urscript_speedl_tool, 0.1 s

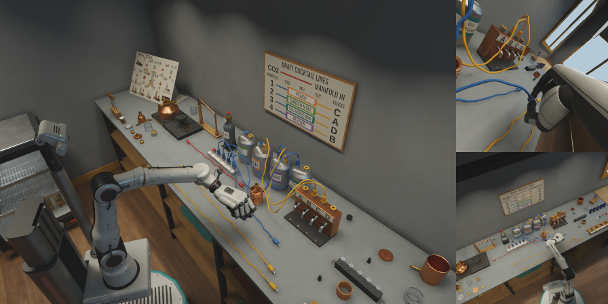R 12 1121 948, 26 93 -26, 84 -35 -41, 3, tips 23 49 155, 25 83 157, 9 65 89, -15 62 79, -31 60 72. Base. Camera 2029, -4 61 79, 100 6 0

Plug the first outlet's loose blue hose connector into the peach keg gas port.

speedl(in_tool([0.005, -0.056, -0.046, 0.16, 0.29, 0.62]), a=5)
rq_move(255)
set_thumb([0.000, 0.000, 0.000])
set_index([0.000, 0.000, 0.000])
set_middle([0.000, 0.000, 0.000])
set_ring([0.000, 0.000, 0.000])
set_little([0.000, 0.000, 0.000])
set_base([0.000, 0.000, 0.00])
